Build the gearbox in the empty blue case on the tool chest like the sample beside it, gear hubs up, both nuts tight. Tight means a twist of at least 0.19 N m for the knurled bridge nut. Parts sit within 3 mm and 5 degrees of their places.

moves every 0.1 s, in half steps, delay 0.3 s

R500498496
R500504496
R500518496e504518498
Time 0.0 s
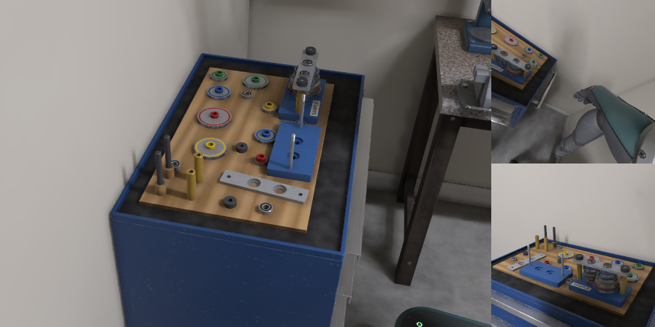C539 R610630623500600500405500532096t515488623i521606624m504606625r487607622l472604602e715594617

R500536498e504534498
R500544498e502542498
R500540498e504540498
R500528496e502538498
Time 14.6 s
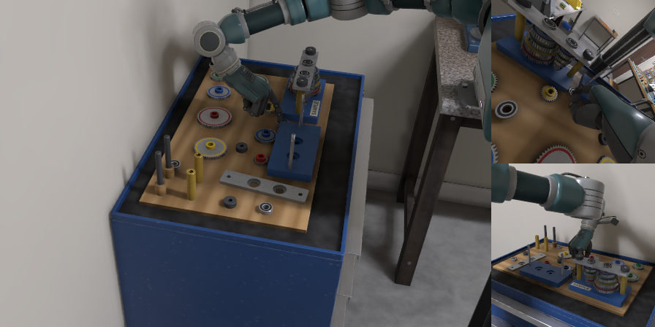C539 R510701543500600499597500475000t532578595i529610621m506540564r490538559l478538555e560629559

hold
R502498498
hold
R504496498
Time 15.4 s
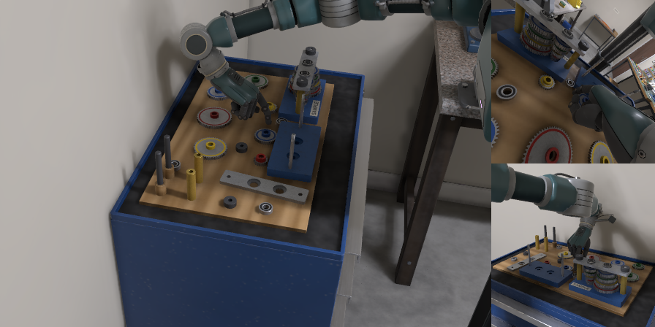C539 R504701540499600499597500475000t532578595i529610621m506540564r490538559l478538555e556630552

R531514510
R514520503
R502514496
R498504496
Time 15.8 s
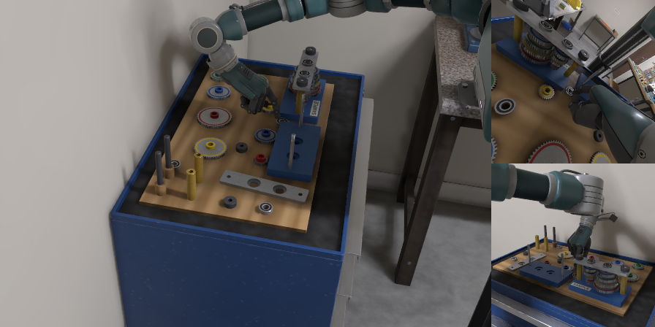C539 R510699543499600499597501475000t532578595i529610621m506540564r490538559l478538555e561627560

R490500499
R480498505
R472498506
R470498506
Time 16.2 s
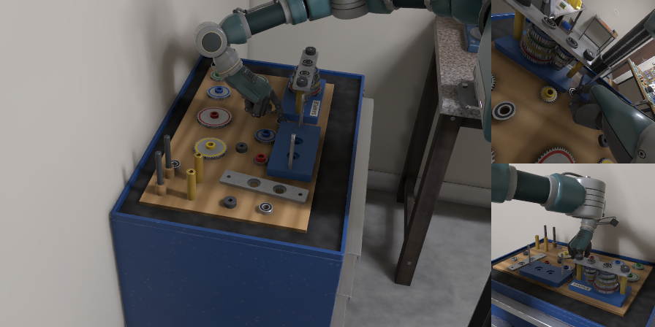C539 R512702543500600499597500475000t532578595i529610621m506540564r490538559l478538555e562629560

R472498504
R478498504
R488498501
hold
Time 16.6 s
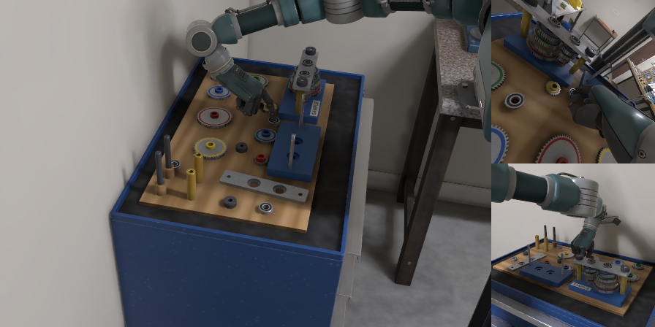C539 R506702545500600498597500475000t532578595i529610621m506540564r490538559l478538555e557629554

hold
Ri500499501
hold
hold
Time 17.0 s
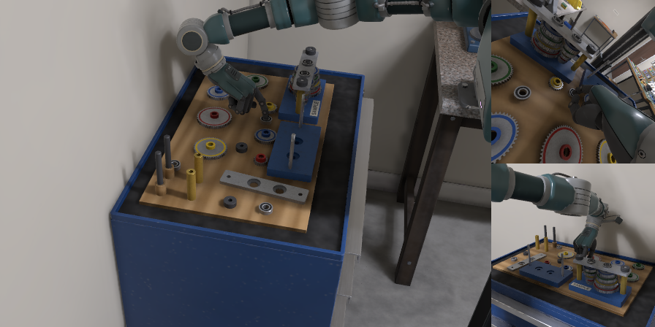C539 R502702546500600498597500475000t532578595i529610621m506540564r490538559l478538555e554629549

hold
Ri500501500
R504498496
Ri500500499
R504498498i500499500
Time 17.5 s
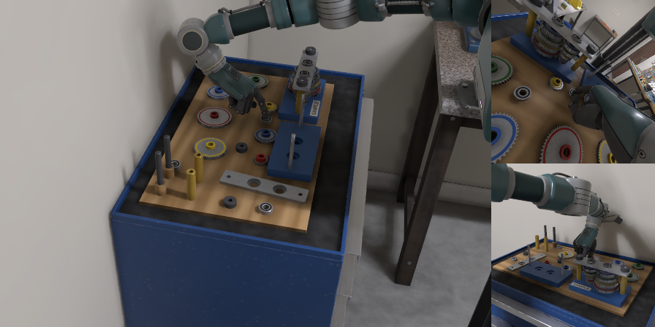C539 R503702546500600498597500475000t532578595i529610622m506540564r490538559l478538555e554629549

Ri500499499
hold
R504494496
R502476494502504500500
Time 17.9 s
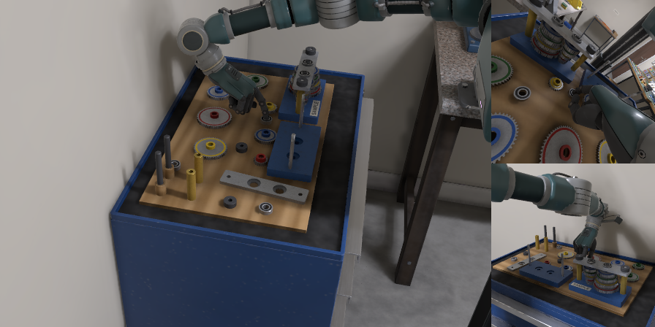C539 R503702546500600498597500475000t532578595i529610621m506540564r490538559l478538555e554629550

R503460490502512500500i500500501
R503462482500532502500
R504478472500552504500e518492529
R506490466502562504500
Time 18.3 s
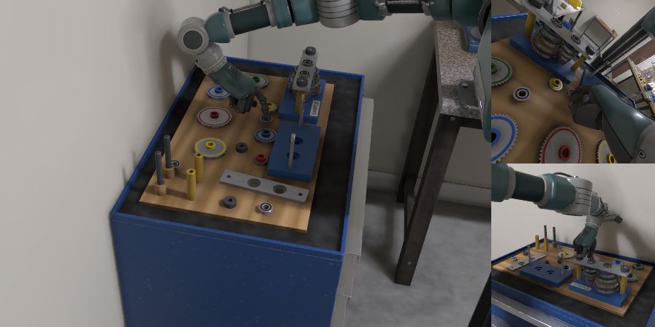C539 R503700545500600499597500474000t532578595i529610621m506540564r490538559l478538555e555629551

R508496464504564504500
R513500461504564504500
R517500459502564504500
R519500457502564504500e547504547
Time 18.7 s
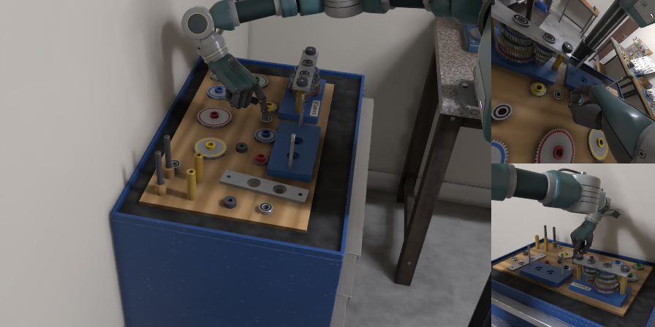C539 R503694541498600500584502445000t532578595i529610622m506540564r490538559l478538555e559627557

R521502455504564504500
R524502450504564502500
R524502448504564502500
R526500444504564502500
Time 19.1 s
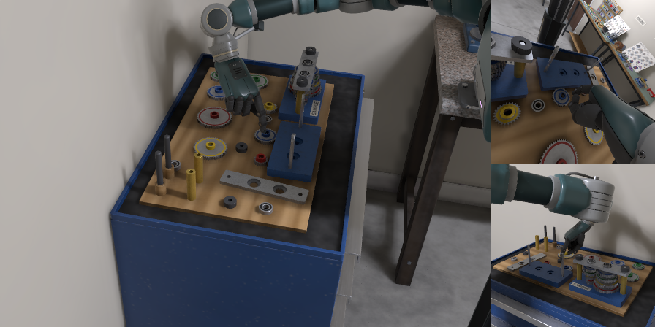C539 R505694534497600504551505414000t532578595i529610622m506540564r490538559l478538555e568628567

R528500440504564500500e536492529
R528502436504564500500e527488522
R527500434504564500500e517486515
R527498428504564500500
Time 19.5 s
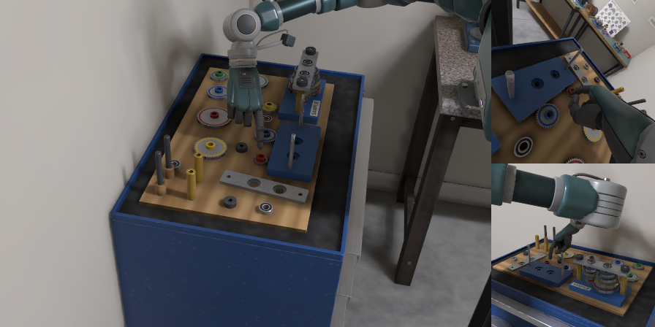C539 R510695523499600509507509401000t532578595i529610622m506540564r490538559l478538555e578629575

R527500428502562498500
R520500437500552498500
R513500453500540498500
R508500472502522500500
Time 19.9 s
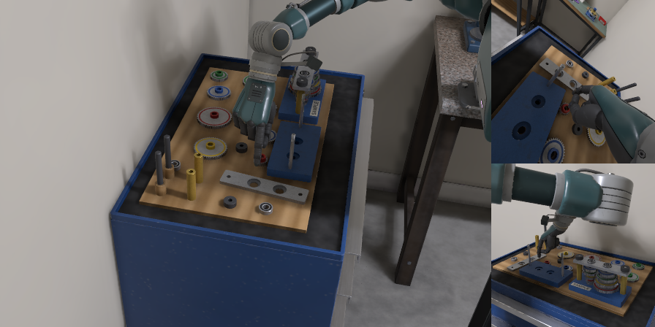C539 R515695512503599511468512406000t532578595i529610622m506540564r490538559l478538555e581626578

hold
R502498498500502500500
hold
R502500498
